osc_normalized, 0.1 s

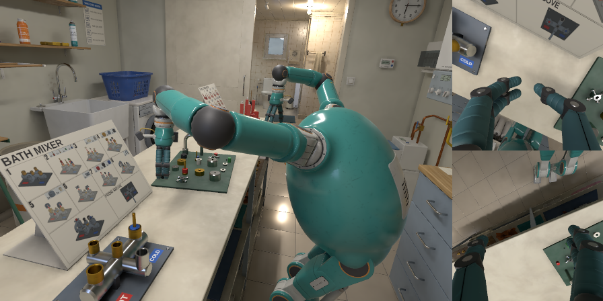R 345 -239 201, 0 -1 -100, 4 100 -1, 126, tips 0 -75 146, 12 74 147, -12 74 147. L 426 427 142, -2 11 -99, 68 -72 -9, 20, tips 0 19 145, 12 -18 146, -12 -18 146. Base. Camera -169 1000 501, 51 -80 -33, -84 -55 5

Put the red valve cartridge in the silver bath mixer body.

[0.000, 0.000, 0.000, 0.000, 0.000, 0.000, -1.00, 0.000, 0.000, 0.000, 0.000, 0.000, 0.000, 0.000, 0.000, 0.000, 0.079, -0.151, -0.014, 0.003, 0.002, -0.077, 0.69, 0.000, 0.000, 0.000, 0.000, 0.000, 0.000, 0.000, 0.000, 0.000, 0.000, 0.000, 0.000]
